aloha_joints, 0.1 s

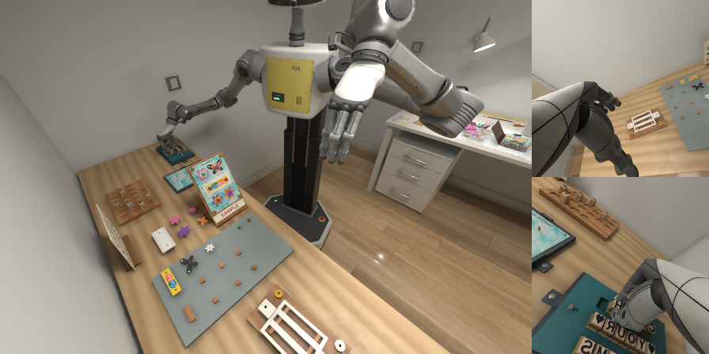R joints -26 46 19 116 40 -62 19, 380 -625 51, -2 1 -100, 95 -30 -2, 4, tips 16 36 134, 17 65 135, 7 49 68, -11 46 60. L joints 55 71 -15 121 73 -103 50, 593 356 474, 0 0 -100, -100 0 0, 104, tips 9 10 133, 25 -112 135, 7 -113 135, -11 -113 131. Torso joints 796. Base. Camera 1015 451 712, -65 -43 -63, -52 85 -4
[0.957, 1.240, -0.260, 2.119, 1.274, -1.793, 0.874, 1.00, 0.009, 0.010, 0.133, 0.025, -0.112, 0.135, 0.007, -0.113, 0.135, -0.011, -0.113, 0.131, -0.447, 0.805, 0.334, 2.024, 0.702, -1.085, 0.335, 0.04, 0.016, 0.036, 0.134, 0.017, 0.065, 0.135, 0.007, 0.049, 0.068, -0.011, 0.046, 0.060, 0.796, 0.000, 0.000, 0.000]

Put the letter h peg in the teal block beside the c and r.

[0.957, 1.239, -0.261, 2.119, 1.274, -1.793, 0.874, 1.00, 0.009, 0.010, 0.133, 0.025, -0.112, 0.135, 0.007, -0.113, 0.135, -0.011, -0.113, 0.131, -0.439, 0.810, 0.325, 2.011, 0.708, -1.090, 0.334, 0.00, 0.016, 0.039, 0.133, 0.017, 0.062, 0.134, 0.007, 0.048, 0.068, -0.011, 0.046, 0.060, 0.797, 0.000, 0.000, 0.000]
